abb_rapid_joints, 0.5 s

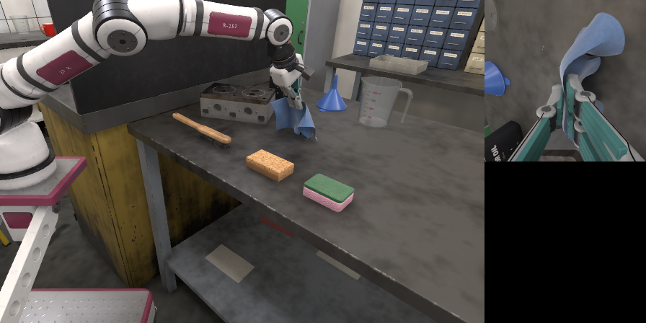R joints 99 57 41 50 -22 55 -114, 481 -767 972, 33 -36 -87, -58 65 -49, 2. Torso joints 316. Camera -402 -585 1281, 86 -2 -50, -2 -100 1
MoveAbsJ [99.2,57.1,41.4,50.0,-22.0,55.3,-114.5], vmax, fine, tool0;
g_MoveTo 2.5;
Set_torso [315.9];

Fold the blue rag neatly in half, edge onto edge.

MoveAbsJ [94.3,59.5,38.1,40.1,-23.8,68.7,-114.2], vmax, fine, tool0;
g_MoveTo 4.9;
